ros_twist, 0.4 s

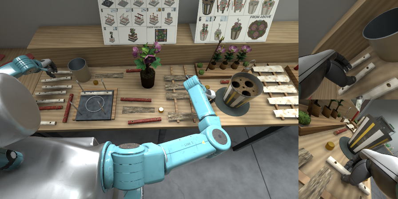R 440 -613 15, 0 -4 -100, 1 -100 4, 16, tips 15 29 124, 21 59 126, 4 61 125. L 627 270 70, 4 1 -100, -99 -13 -4, 27, tips 15 -25 124, 21 -68 125, 4 -67 125. Base. Camera 2 -293 787, 51 -1 -86, -2 -100 -1

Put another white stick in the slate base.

right_twist: {linear: {x: 0.000, y: 0.000, z: 0.000}, angular: {x: 0.00, y: 0.00, z: 0.00}}
right_gripper: {position: 0.001}
right_thumb: {thumb_x: 0.004, thumb_y: 0.001, thumb_z: 0.002}
right_index: {index_x: 0.000, index_y: 0.000, index_z: 0.000}
right_middle: {middle_x: 0.000, middle_y: 0.000, middle_z: 0.000}
left_twist: {linear: {x: 0.008, y: -0.002, z: -0.038}, angular: {x: 0.00, y: 0.00, z: 0.00}}
left_gripper: {position: 0.028}
left_thumb: {thumb_x: 0.000, thumb_y: 0.000, thumb_z: 0.000}
left_index: {index_x: 0.000, index_y: 0.000, index_z: 0.000}
left_middle: {middle_x: 0.000, middle_y: 0.000, middle_z: 0.000}
cmd_vel: {linear: {x: 0.000, y: 0.000}, angular: {z: 0.000}}
